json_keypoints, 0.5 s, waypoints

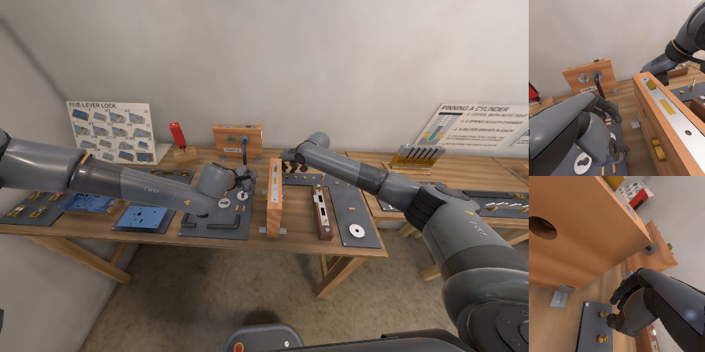R 705 -157 65, 17 -14 -98, 61 79 -1, 16, tips 17 30 123, 25 63 125, 6 62 125, -13 40 66. L 554 10 129, 4 -39 -92, -100 -6 -2, 25, tips 16 -18 123, 26 -75 125, 6 -44 74, -13 -40 67. Base. Camera 132 -5 613, 70 -5 -71, -7 -100 0
{"right": {"points": [684.6, -140.3, 182.6, 693.6, -171.2, 65.6, 715.6, -142.7, 65.3], "thumb": [16.9, 30.1, 123.2], "index": [24.9, 62.7, 124.6], "middle": [5.6, 62.5, 125.0], "ring": [-13.1, 40.4, 66.3]}, "left": {"points": [549.4, 55.8, 240.1, 531.9, 8.2, 129.0, 577.0, 11.0, 129.9], "thumb": [16.5, -17.5, 123.3], "index": [26.1, -74.8, 124.9], "middle": [5.6, -43.6, 74.5], "ring": [-13.1, -39.9, 66.5]}, "base": [0.0, 0.0, 0.000]}

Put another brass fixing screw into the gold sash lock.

{"right": {"points": [689.0, -138.2, 182.4, 698.8, -169.0, 65.4, 720.9, -140.5, 65.4], "thumb": [17.0, 30.0, 123.2], "index": [24.8, 62.8, 124.6], "middle": [5.6, 62.5, 124.9], "ring": [-13.2, 39.9, 66.0]}, "left": {"points": [550.0, 55.5, 240.4, 531.4, 7.9, 129.5, 576.9, 10.7, 130.0], "thumb": [17.3, -16.9, 123.3], "index": [26.0, -74.7, 124.9], "middle": [5.6, -43.6, 74.6], "ring": [-13.2, -39.9, 66.6]}}
